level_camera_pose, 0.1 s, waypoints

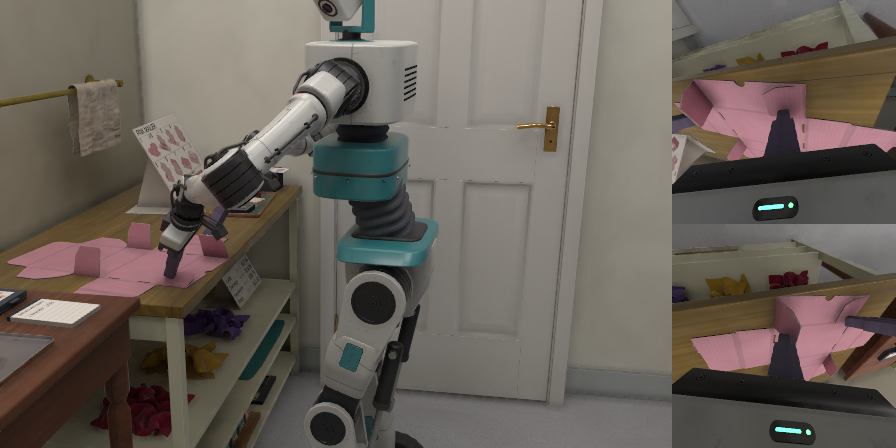R -318 514 1771, -50 85 -17, -29 -34 -89, 0. L -378 553 1592, -33 84 43, -29 34 -90, 0. Base. Camera 577, 0 26 96, 100 -1 0
R420629693450585483471466411000 L406638648467584543471534410000 B500500500

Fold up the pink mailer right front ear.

R418636686451586485471468410000 L407641648469585542472535410000
